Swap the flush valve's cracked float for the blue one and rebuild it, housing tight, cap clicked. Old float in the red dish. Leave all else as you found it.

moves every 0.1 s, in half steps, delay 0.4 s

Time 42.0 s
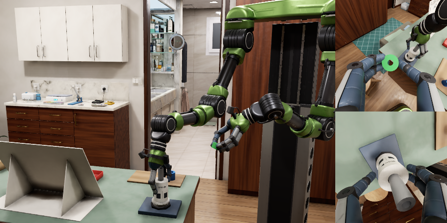C511 R493622531510598518546479586067t500457646i512542646m488541646e553557602 L545579516429562465456500590024t500521645i512480646m488480646e660573566

Rt500505500i500495500m500495500
R503498502500494500500t500501499i500499500m500499500
R503498502500472500500t500512497i500491499m500491499
R504498501500444500500t500524493i500483496m500483496
R506496502500410500500t500532489i500476494m500476494
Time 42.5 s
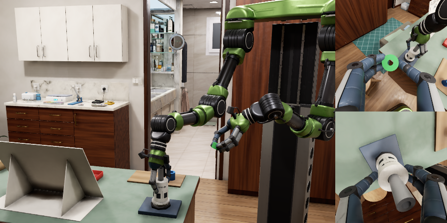C511 R493622531509598519544479587055t500463646i512536647m488536647e552557602 L545579516429562465456500590024t500521645i512480646m488480646e660573566

R506496502500384500500
R508496503498366499500t500531490i500476494m500476494
R508496503498358499500
R508496503498356499500
R506496505498356499500
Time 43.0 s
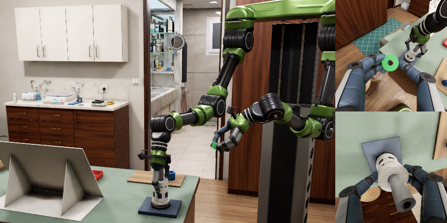C511 R494622531505598521523479595051t500466645i512534646m488533646e552557602 L545579516429562465456500590024t500521645i512480646m488480646e660573566

R506494505501356498500
R504494505501356498500
R504496505501354498500
R504496505501356498500
R502496507501356498500
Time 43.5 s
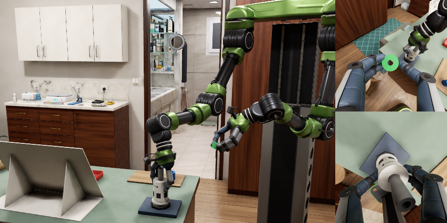C511 R494622531486598516439479576050t500466645i512533646m488533646e549554600 L545579516429562465456500590024t500521645i512480646m488480646e660573566

R501494506501356498500
R501496506500356500500
R501494506500356500500
R499496504500356500500
R500496503502354501500
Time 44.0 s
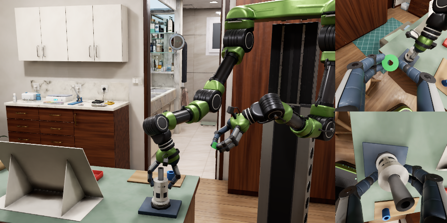C511 R494622532479598498403479493050t500466645i512533646m488533646e546550596 L545579516429562465456500590024t500521645i512480646m488480646e660573566

R499496502502354501500
R499496502502354501500
R499496502502354501500
R500496500500354503500
R500496500499354502500 Lt500475489i500523490
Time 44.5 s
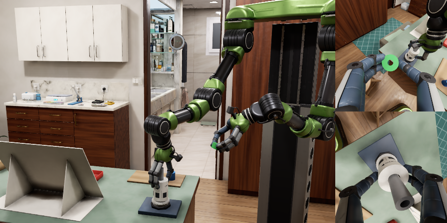C511 R494622532490598481450479416050t500466645i512533646m488533646e546548593 L545579516429562465456500590024t500521645i512480646m488480646e660573566

R501496498499354502500
R501496498499354502500
R502496497499356502500
R502496497498356503500
R502496497498356503500
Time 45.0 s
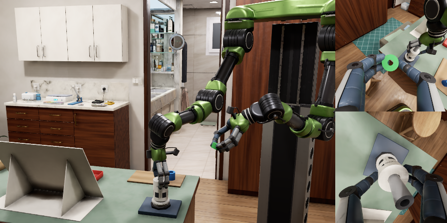C511 R493622532510598481541479411050t500466645i512533646m488533646e549550594 L545579516429562465456500590024t500521645i512480646m488480646e660573566

R504496498497354500500
R505496496497358500500
R504496498497376500500
R504496498497402500500
R503496500497436500500
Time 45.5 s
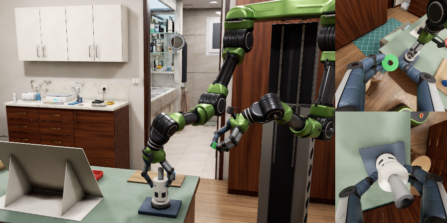C511 R493622531521598497596479483050t500466645i512533646m488533646e552555598 L545579516429562465456500590024t500521645i512480646m488480646e660573566

hold
hold
hold
hold
hold
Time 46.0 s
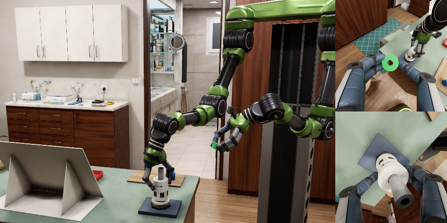C511 R493621531517598513581479555050t500466645i512533646m488533646e553557601 L545579516429562465456500590024t500521645i512480646m488480646e660573566

R503496502498498499500t500523494i500482496m500482496
R503496502498496499500t500508499i500494499m500494499
R503496502500502500500t500499500i500501500m500501500
R502496501500516500500t500498500i500502500m500502500
R500498503500544500500t500498500i500503500m500503500
R500498503500574500500t500497500i500504500m500504500
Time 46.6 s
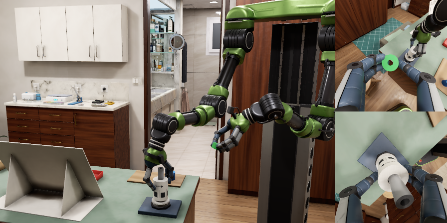C511 R493621531516598513577479561050t500466645i512533646m488533646e553557601 L545579516429562465456500590024t500521645i512480646m488480646e660573566

R502498504500606500500t500494500i500507500m500507500
R502498504500628500500t500493500i500505500m500505500
R501498506499644502500t500496500
R501498506500650503500t500499500
R501498506500654503500i500501500
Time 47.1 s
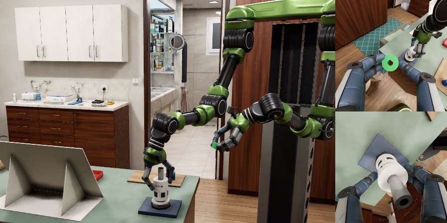C511 R493621532519598511585479547057t500462645i512536647m488536647e553557601 L545579516429562465456500590024t500521645i512480646m488480646e660573566

R501498506502654501500
R502496504502654501500
R504496505503654500500
R505496504503654500500
R505498504503654500500
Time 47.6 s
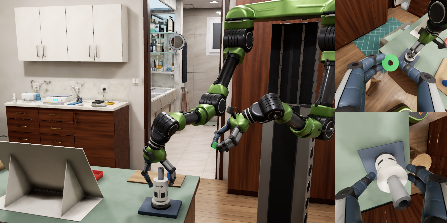C511 R494621532520598491589478461067t500457645i512541647m488541647e552555598 L545579516429562465456500590024t500521645i512480646m488480646e660573566

R505498504503652500500
R506498505503652500500
R508496503501652498500
R507496500501654498500
R507496500501654498500
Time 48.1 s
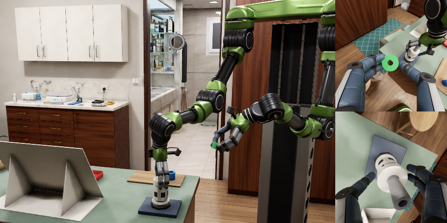C511 R494621532503598478512478403067t500457645i512541647m488541647e548550594 L545579516429562465456500590024t500521645i512480646m488480646e660573566

R506498499501654498500
R504498501501654498500
R503498500500654497500
R504496498500654497500
R502498497498654499500
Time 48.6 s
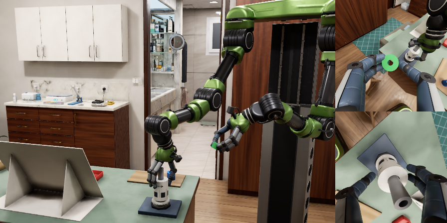C511 R494621531483598486424478439067t500457645i512541647m488541647e546548594 L545579516429562465456500590024t500521645i512480646m488480646e660573566

R501498498498654499500
R501498498498654499500
R501498498498654499500
R501498498500654500500
R498498499499654502500
